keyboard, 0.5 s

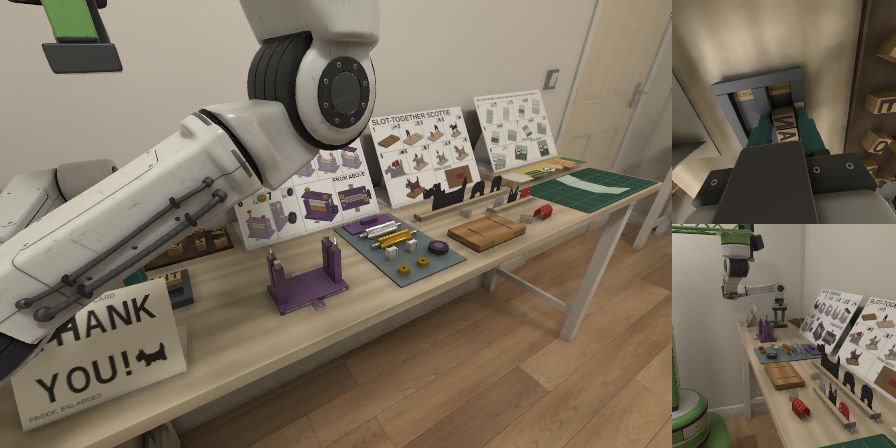R -425 381 494, 0 100 0, -48 0 88, 39. Base. Camera 414, -2 46 89, 100 4 0

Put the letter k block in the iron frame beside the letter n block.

> r12 x2
